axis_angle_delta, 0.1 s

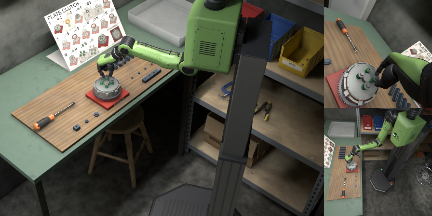R 526 -213 974, 0 -10 -99, 100 -1 0, 3, tips 9 34 125, 19 60 126, 7 44 76, -10 41 68. Base. Camera -66 1321 2317, 15 -71 -69, -97 -24 4

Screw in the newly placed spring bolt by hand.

position: 0.0 0.0 0.0; rotation: -0.10 0.01 -0.99 0.2; gripper: 0.0; thumb: 0.9 0.4 -0.1; index: -0.3 -0.5 -0.1; middle: 0.0 0.0 0.0; ring: 0.0 0.0 -0.1
base: 0.0 0.0 0.0
